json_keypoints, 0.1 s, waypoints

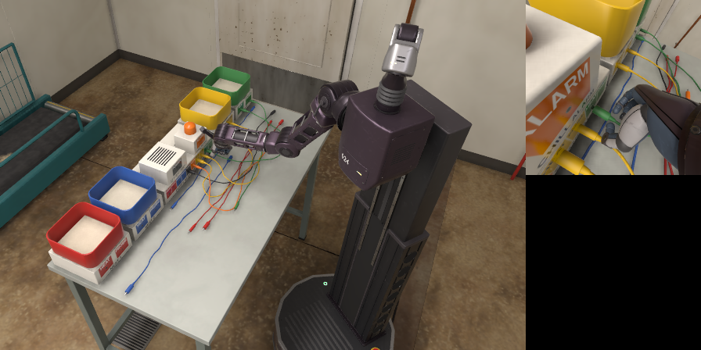R 269 -619 27, 40 -17 -90, -78 -58 -24, 10, tips 14 24 90, 15 56 91, 5 37 62, -8 33 55, -18 33 50. Base. Camera 791 651 1262, -36 -61 -70, -88 48 4
{"arm": {"points": [220.9, -599.0, 135.2, 280.6, -610.4, 30.6, 257.5, -627.6, 23.6], "thumb": [14.1, 23.9, 90.2], "index": [14.6, 55.5, 91.3], "middle": [5.0, 36.6, 62.1], "ring": [-8.5, 33.5, 55.4], "little": [-18.1, 32.9, 49.9]}, "base": [0.0, 0.0, 0.000]}

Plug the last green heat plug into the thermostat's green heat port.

{"arm": {"points": [220.7, -599.4, 134.8, 278.2, -613.2, 29.8, 260.6, -626.2, 24.3], "thumb": [14.1, 27.8, 90.1], "index": [15.7, 48.5, 91.5], "middle": [4.8, 36.8, 61.9], "ring": [-8.5, 33.5, 56.0], "little": [-17.9, 32.9, 50.0]}, "base": [-0.1, 0.1, 0.000]}
